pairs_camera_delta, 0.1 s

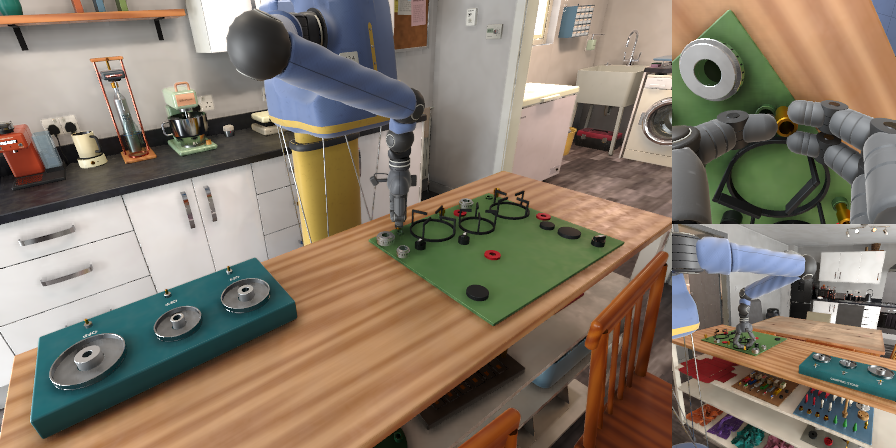R 195 -6 1150, 6 88 47, 12 -47 87, 8, tips 0 -17 158, 15 12 160, -15 14 161. Base. Camera 584, -7 -88 -47

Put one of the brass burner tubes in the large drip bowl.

position x=-8 y=-22 z=-18 rotation rx=+0.0 ry=+0.0 rz=+0.1 grip=-8 thumb thumb_x=+0 thumb_y=+5 thumb_z=-2 index index_x=+0 index_y=-5 index_z=-2 middle middle_x=+0 middle_y=-7 middle_z=-4 | base forward=+0 left=+0 turn_left=+0.0
